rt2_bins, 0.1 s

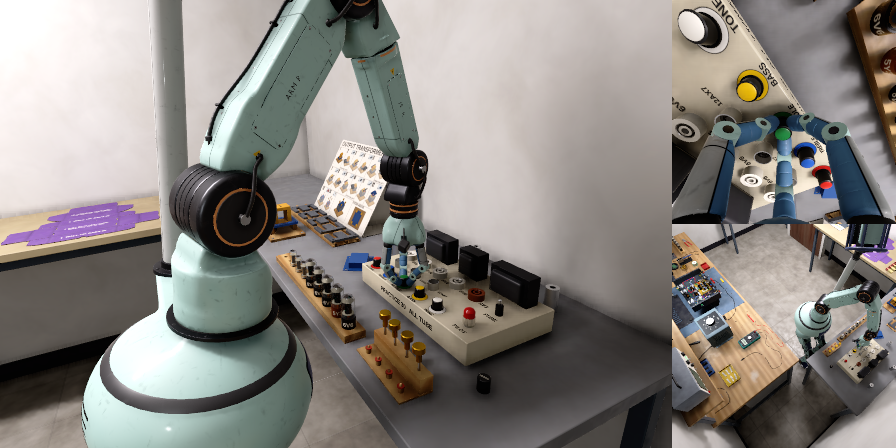R 356 98 73, 0 0 -100, -44 90 0, 13, tips 0 -15 145, 12 5 145, -13 8 145. Base. Camera -104 -574 493, 39 86 -33, 90 -43 -5

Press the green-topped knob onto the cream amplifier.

0 128 128 128 128 128 128 218 128 128 128 128 128 128 128 128 128 128 128 128
